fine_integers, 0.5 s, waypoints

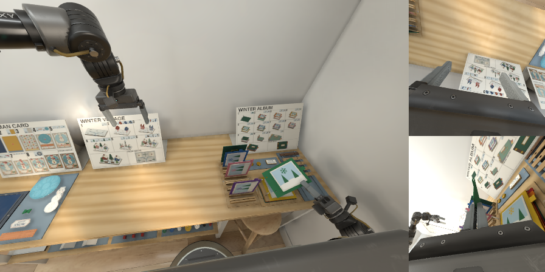R 338 -474 141, 92 39 5, 24 -46 -85, 4. L 563 219 379, 0 0 -100, 0 100 0, 110. Base. Camera 130 -11 714, 69 -9 -72, -13 -99 0
33780,-47443,14104,-16017,5179,-13456,366,56280,21911,37933,1,-31401,0,11000,0,0,0

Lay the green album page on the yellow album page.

32936,-46670,8889,-14042,9829,-11862,0,56265,21945,37903,2,-31420,-2,11000,-10,-12,0
